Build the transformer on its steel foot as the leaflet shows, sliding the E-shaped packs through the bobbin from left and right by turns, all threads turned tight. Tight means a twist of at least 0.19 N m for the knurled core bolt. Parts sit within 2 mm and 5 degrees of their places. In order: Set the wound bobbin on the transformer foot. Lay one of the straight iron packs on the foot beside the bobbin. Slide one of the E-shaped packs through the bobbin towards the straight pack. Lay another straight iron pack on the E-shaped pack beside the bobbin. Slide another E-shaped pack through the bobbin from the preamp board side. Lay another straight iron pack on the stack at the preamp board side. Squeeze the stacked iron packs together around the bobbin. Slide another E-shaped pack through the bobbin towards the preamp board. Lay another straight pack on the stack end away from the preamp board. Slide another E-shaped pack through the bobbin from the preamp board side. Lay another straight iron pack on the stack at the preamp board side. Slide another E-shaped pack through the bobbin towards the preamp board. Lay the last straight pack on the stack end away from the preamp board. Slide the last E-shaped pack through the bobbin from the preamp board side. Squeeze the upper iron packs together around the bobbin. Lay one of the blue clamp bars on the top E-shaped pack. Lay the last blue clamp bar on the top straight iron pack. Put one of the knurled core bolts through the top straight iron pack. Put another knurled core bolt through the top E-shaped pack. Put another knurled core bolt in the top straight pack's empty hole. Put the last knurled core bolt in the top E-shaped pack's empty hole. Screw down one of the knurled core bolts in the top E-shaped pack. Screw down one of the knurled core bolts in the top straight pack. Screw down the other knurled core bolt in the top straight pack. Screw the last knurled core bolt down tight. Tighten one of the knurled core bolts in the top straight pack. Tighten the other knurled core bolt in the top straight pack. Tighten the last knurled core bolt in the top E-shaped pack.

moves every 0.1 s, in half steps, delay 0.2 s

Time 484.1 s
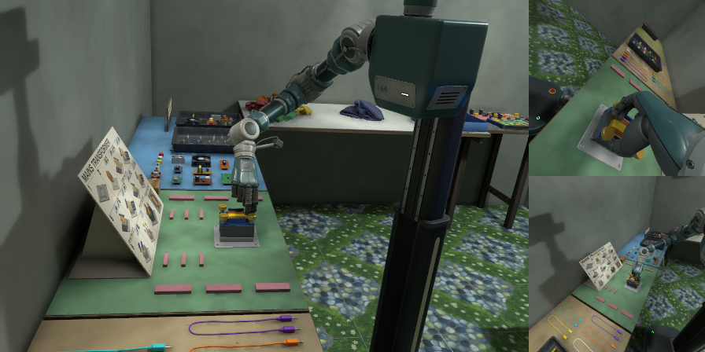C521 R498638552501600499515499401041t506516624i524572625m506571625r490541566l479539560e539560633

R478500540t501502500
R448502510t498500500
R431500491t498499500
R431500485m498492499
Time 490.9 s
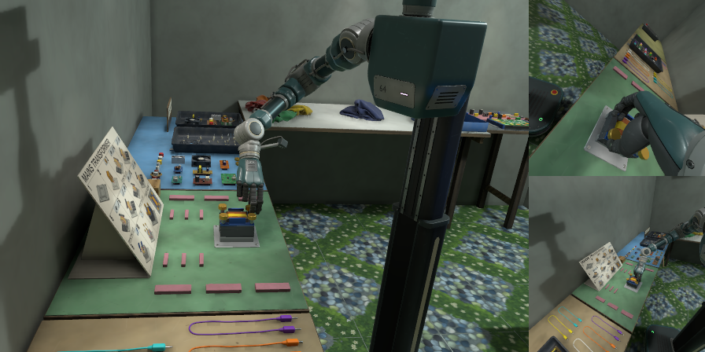C521 R502638554502600499515499401038t513519625i523572625m506572625r490541566l479539560e538554636

R440500498t498499500
R428500488m498495499
R446500475m498491498
R485500452i499493499m499497499
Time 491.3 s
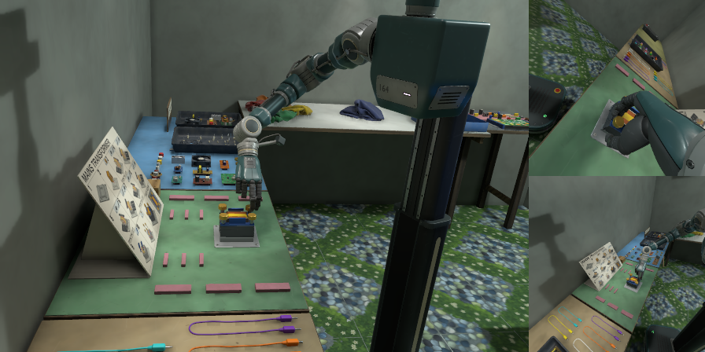C521 R497638559502600499515498401039t516522624i524574626m508579627r490541566l479539560e537552636

R526498448m500500501
R547496470m500501500
R554498495m500501500
R556500507i500501500
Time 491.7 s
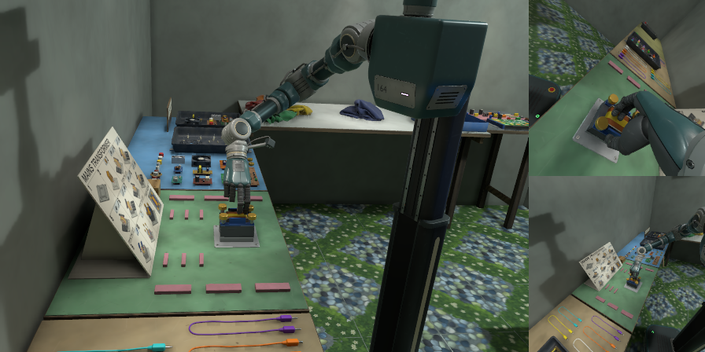C521 R492639552502600499515499401035t515522624i524572625m506571625r490541566l479539560e534559631

R550502527t509504500
R537504550t512508501
R499502549t505505500
R460500525t500501500
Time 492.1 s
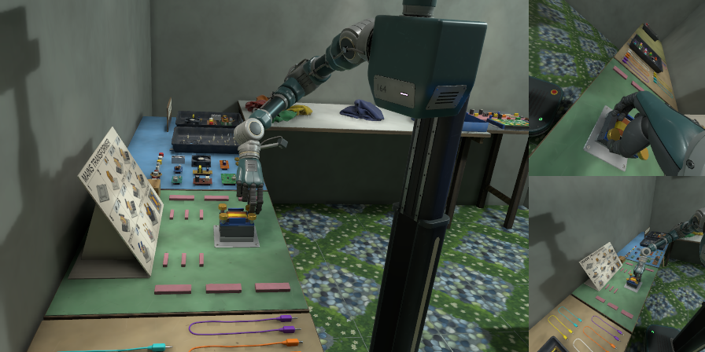C521 R502638554502600499515499401039t512518624i524572625m506571625r490541566l479539560e537553636

R439500501t498499500
R426500489
R448500474i499498500m499491499
R485500452i498493500m500497500
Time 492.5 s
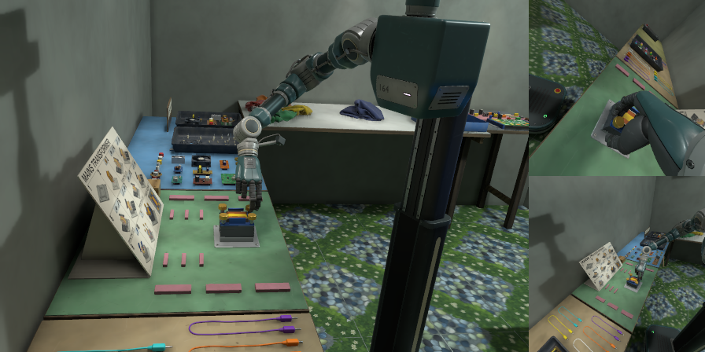C521 R497638559502600499515498401039t516522624i525574625m507579626r490541566l479539560e537552636

R526498448
R547496470m500501500
R554498495
R556500507i500501500e510468522
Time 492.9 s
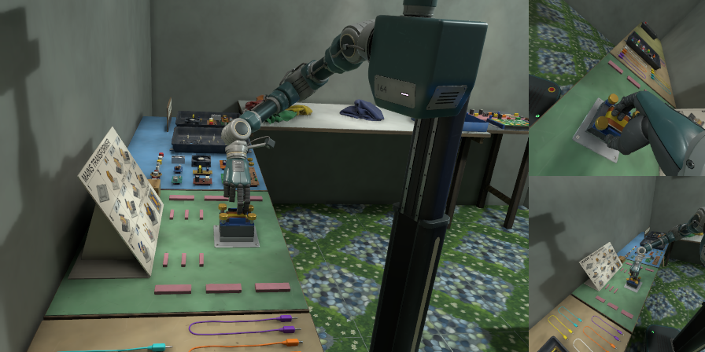C521 R492639552502600499515499401035t515521625i524572626m506571625r490541566l479539560e534559631

R552502526t510502500
R541504553t515505501
R501502551t509506500m501501500
R460500525t501502500
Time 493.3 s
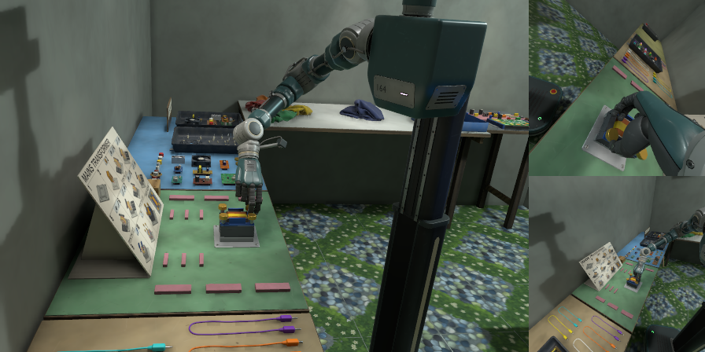C521 R501638553501600499515499401039t510517624i523572626m506571625r490541566l479539560e536552636

R438500499t498500500
R428500488
R446500475t498499500m498491499
R482500451i498493499
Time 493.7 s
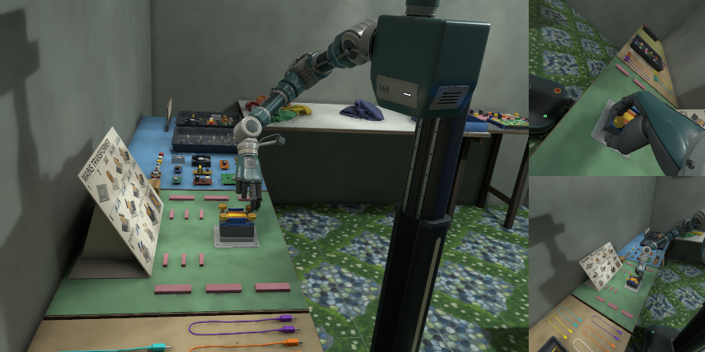C521 R498638559502600499515498401039t517522624i524573626m508579626r490541566l479539560e536551636

R524500449m500499500
R547498470m500501500
R554498495
R557498509i501501500
